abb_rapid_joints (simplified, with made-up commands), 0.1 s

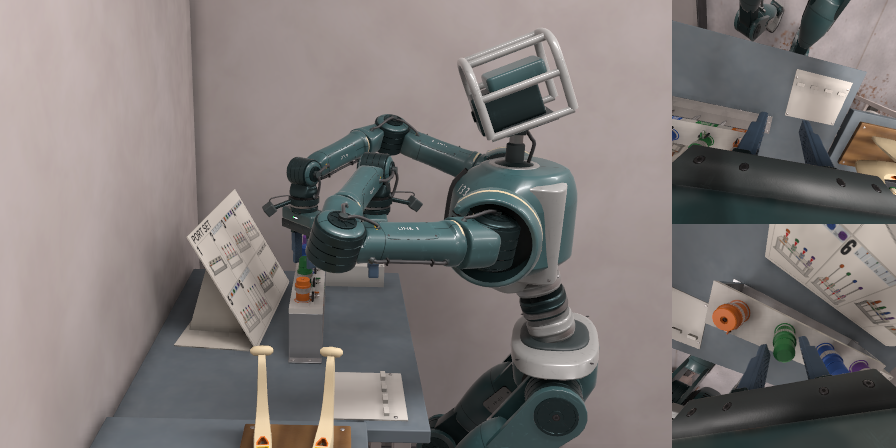R joints 109 8 -108 79 -68 80 11, 478 12 946, -1 0 -100, 82 -57 -1, 42. L joints 98 43 -76 134 -72 100 -71, 288 132 995, -1 0 -100, -27 96 0, 45. Torso joints 333. Base. Camera -24 1522 1525, 26 -92 -29, -96 -28 2
T_ROB_R: MoveAbsJ [108.8,7.9,-107.8,79.4,-68.0,79.6,11.0], v10, fine, tool0;
T_ROB_R: g_MoveTo 41.6;
T_ROB_L: MoveAbsJ [97.5,43.4,-75.6,134.1,-71.9,99.8,-71.3], v10, fine, tool0;
T_ROB_L: g_MoveTo 44.9;
Set_torso [333.3];
Set_base [0.0,0.0,0.0];

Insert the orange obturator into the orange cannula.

T_ROB_R: MoveAbsJ [109.7,7.9,-107.1,79.0,-67.3,80.9,10.7], v50, fine, tool0;
